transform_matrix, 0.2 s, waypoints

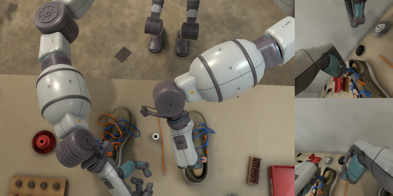R 1001 7 184, -27 74 -61, 96 24 -14, 3, tips 24 41 133, 27 75 136, 9 55 92. L 916 141 161, 7 53 -85, -96 -19 -20, 0, tips 21 -48 153, 25 -68 155, 9 -55 79. Base. Camera 980 5 1023, -27 -6 -96, -16 99 -1
right matrix: -0.047 0.961 -0.272 1.001 0.625 0.240 0.743 0.007 0.779 -0.135 -0.612 0.184; gripper: 0.003; thumb: 0.024 0.041 0.133; index: 0.027 0.075 0.136; middle: 0.009 0.055 0.092
left matrix: 0.262 -0.962 0.073 0.916 -0.828 -0.186 0.529 0.141 -0.495 -0.199 -0.846 0.161; gripper: 0.000; thumb: 0.021 -0.048 0.153; index: 0.025 -0.068 0.155; middle: 0.009 -0.055 0.079
base: 0.000 0.000 0.000

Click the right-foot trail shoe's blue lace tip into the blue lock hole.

right matrix: -0.046 0.961 -0.272 1.001 0.625 0.240 0.743 0.006 0.780 -0.135 -0.611 0.184; middle: 0.008 0.055 0.092
left matrix: 0.261 -0.963 0.072 0.916 -0.828 -0.185 0.529 0.141 -0.495 -0.198 -0.846 0.158; thumb: 0.022 -0.059 0.149; index: 0.027 -0.056 0.151
